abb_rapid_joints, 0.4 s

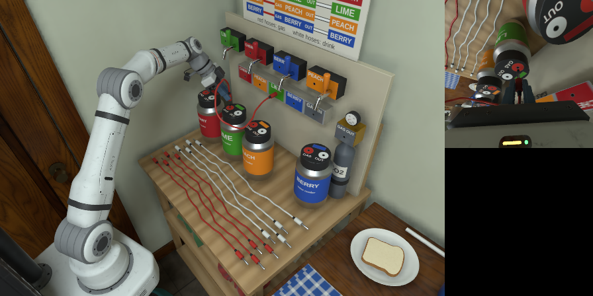R joints -10 41 65 -33 69 86, 756 12 282, 22 -48 -85, 90 43 0, 14. Torso joints 491. Base. Camera -83 -614 966, 57 47 -67, 56 -82 -9
MoveAbsJ [-10.4,41.0,65.0,-33.3,68.7,86.0], vmax, fine, tool0;
g_MoveTo 14.5;
Set_torso [490.6];
Set_base [0.0,0.0,0.0];

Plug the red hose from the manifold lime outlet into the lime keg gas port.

MoveAbsJ [-10.4,41.3,66.4,-33.6,67.3,86.9], vmax, fine, tool0;
g_MoveTo 0.5;
